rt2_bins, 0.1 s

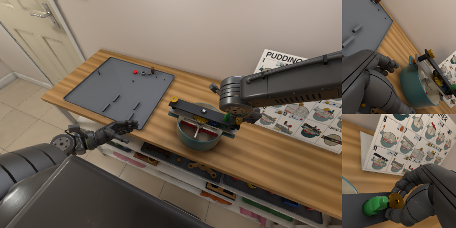R 472 -60 161, 0 0 -100, 75 -66 0, 23, tips 13 21 104, 20 56 105, 6 57 105, -8 34 48, -19 34 44. L 299 266 126, 29 -96 -3, -89 -29 36, 81, tips 13 10 103, 18 -89 104, 3 -90 105, -11 -90 102, -24 -88 86. Base. Camera 119 32 588, 54 24 -81, 41 -91 0

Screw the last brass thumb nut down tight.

0 128 128 128 127 129 163 173 128 127 128 128 128 128 128 129 128 128 128 128 128 128 128 128 128 128 128 128 128 0 128 128 128 128 128 128 128 128 128 128 128 128 128 128 128 128 128 128
